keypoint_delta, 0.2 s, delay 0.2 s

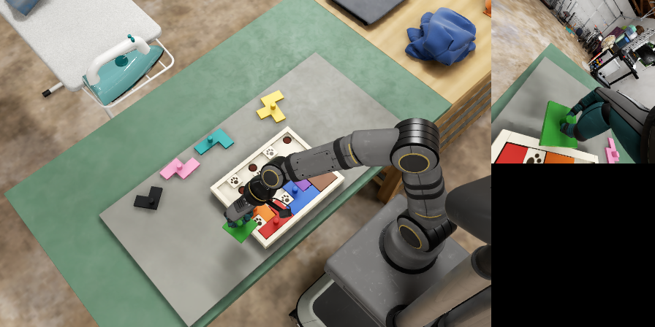R -53 1217 464, 0 100 0, -94 0 -35, 4, tips 13 26 104, 14 49 105, 6 37 54. Base. Camera 1323, -3 89 46, 100 3 0

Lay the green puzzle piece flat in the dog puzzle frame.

R550495580496501497504501502t501510496i501490497m500501498 B500500500
